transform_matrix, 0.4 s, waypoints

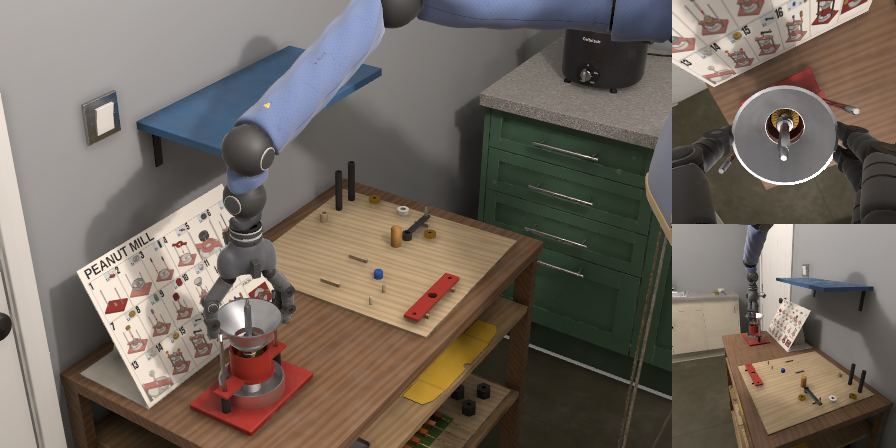R 899 -76 983, 3 -1 -100, -89 -46 -2, 116, tips 0 -71 177, 15 68 178, -15 67 178. Base. Camera 714 1522 2129, 1 -86 -51, -100 0 -1
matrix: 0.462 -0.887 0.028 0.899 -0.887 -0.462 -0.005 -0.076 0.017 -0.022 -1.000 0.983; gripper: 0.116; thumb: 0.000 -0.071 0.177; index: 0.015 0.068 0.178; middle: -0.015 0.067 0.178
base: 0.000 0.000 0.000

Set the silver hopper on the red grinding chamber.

matrix: 0.461 -0.887 0.028 0.899 -0.887 -0.461 -0.005 -0.076 0.018 -0.023 -1.000 0.981; gripper: 0.101; thumb: 0.000 -0.059 0.178; index: 0.015 0.057 0.179; middle: -0.015 0.056 0.179
base: 0.001 0.000 0.000
